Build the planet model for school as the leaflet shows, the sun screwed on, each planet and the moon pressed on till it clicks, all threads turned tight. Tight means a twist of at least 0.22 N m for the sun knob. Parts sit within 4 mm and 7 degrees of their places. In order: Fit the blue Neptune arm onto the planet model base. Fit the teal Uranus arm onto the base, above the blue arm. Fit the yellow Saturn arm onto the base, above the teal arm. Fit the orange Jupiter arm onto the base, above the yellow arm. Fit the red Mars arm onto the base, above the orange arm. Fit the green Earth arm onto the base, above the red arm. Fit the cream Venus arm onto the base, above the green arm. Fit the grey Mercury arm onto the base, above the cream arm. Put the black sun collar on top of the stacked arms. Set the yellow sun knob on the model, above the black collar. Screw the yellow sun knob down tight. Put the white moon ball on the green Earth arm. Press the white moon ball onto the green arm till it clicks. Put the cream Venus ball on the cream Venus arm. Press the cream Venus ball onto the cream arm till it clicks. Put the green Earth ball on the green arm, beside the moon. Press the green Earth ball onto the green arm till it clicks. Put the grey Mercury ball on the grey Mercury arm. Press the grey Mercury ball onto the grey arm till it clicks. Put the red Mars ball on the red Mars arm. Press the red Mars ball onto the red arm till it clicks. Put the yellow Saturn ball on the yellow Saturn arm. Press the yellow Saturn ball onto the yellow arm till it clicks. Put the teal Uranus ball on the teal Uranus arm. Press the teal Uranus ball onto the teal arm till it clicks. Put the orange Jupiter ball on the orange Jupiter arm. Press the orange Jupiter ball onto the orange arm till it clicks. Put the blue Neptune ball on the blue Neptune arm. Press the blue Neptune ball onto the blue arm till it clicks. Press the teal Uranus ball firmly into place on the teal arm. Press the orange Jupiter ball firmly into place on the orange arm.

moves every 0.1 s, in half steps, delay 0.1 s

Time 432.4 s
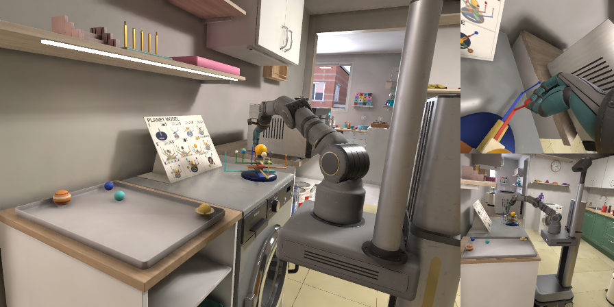C510 R535553595499600501487499599003t513532603i518547605m504548605e558507493

R498524499498500499500t500504499
hold
hold
hold
R498512501t500504499i499496499
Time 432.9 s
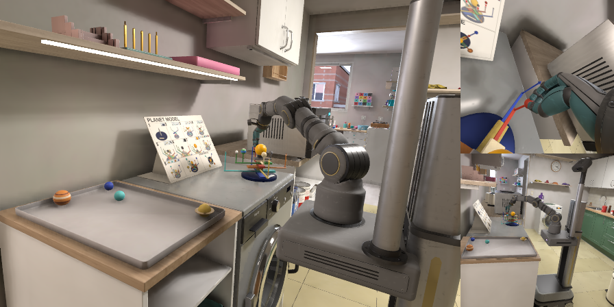C510 R535553595499600501487498599003t513532603i518547605m504548605e558507493

R498500501t500502500i500498500m500499500
R498490501t500499500i500501500m500501500
R498480501m500501500
R499470498t500499500
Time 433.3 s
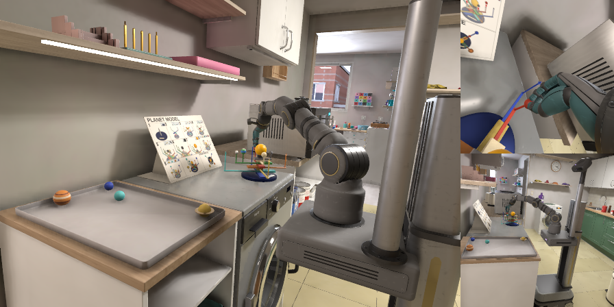C510 R535552595499600500487500599004t513531604i518548605m504548605e558508493

R499462496500498500500t500499500i500502500m500502500
R496444485500490500500t500492500i500508500m500507500
R489426472500480500500t500495500i500504500m500504500
R479412443500464500500t500491500i500508500m500508500
